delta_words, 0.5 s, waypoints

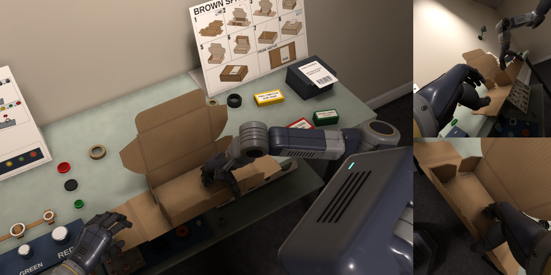R 23 931 615, 13 97 -18, -78 21 59, 85, tips 15 -3 124, 21 98 125, 4 96 124, -12 99 121, -28 98 105. L -218 889 460, 41 66 63, -31 75 -58, 36, tips 15 -21 124, 21 -72 125, 4 -73 125, -12 -73 122, -28 -74 109. Base. Camera 1758, -2 76 65, 100 2 0

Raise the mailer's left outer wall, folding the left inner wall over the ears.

R right 2 down 15 near 1 tipnear 3 tipright 2 open 11t500499500i501501500m499522499r500500500l500501500 L left 5 down 64 near 17 tipaway 2 tipleft 2 open 1t500500500i500499500m500500500r500500500l500499500 B500500500
